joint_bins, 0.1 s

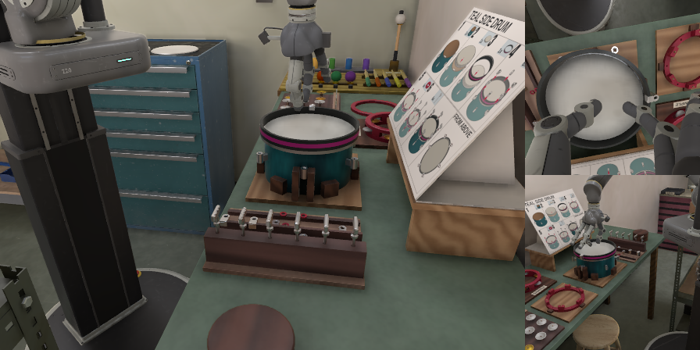R joints -30 35 21 107 -25 44 -62, 413 404 194, -1 7 -100, -32 95 7, 33, tips 0 -30 176, 30 121 160, 0 27 178, -30 123 158. Torso joints 891. Base. Camera 954 -342 468, -59 65 -47, 75 66 -2

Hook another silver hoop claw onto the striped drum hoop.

140 126 131 133 128 127 111 56 128 128 128 128 128 128 128 128 128 128 128 128 128 128 128 128
